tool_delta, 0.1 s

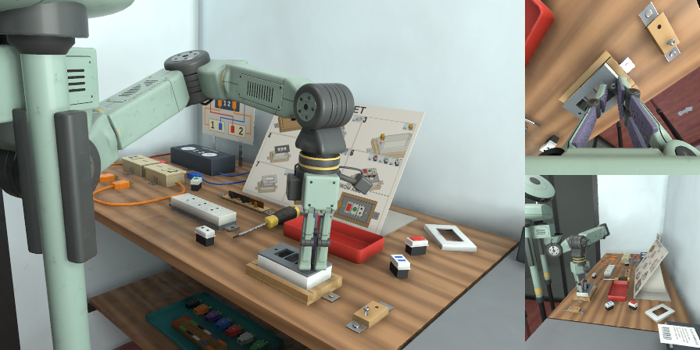R 95 323 683, 0 100 0, 5 0 -100, 16. Base. Camera 384, 1 27 96, 100 -4 0

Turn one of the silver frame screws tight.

R502504500500500440500 B500500500
